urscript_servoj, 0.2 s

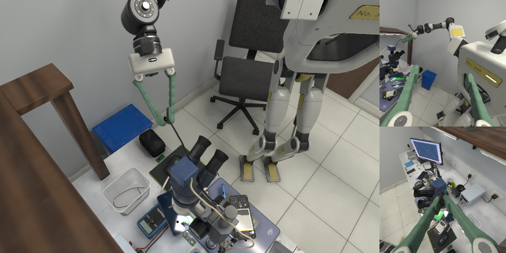R joints 35 127 -47 100 5 32 -78, 506 -674 505, 73 26 -63, 35 -94 2, 4. L joints 93 35 -41 104 -64 53 -105, 416 48 634, -50 -85 -16, -87 48 12, 124. Torso joints 515. Camera 857 -642 960, -59 5 -81, 0 100 5
servoj([0.6157, 2.2099, -0.8127, 1.7515, 0.0878, 0.5670, -1.3567]) # right
rq_move(247) # right
servoj([1.6284, 0.6155, -0.7132, 1.8194, -1.1115, 0.9217, -1.8349]) # left
rq_move(0) # left
set_torso([0.515])

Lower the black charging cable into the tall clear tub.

servoj([0.6541, 2.2754, -0.7627, 1.7576, 0.0478, 0.5883, -1.2535]) # right
rq_move(254) # right
servoj([1.6289, 0.6158, -0.7132, 1.8196, -1.1117, 0.9208, -1.8345]) # left
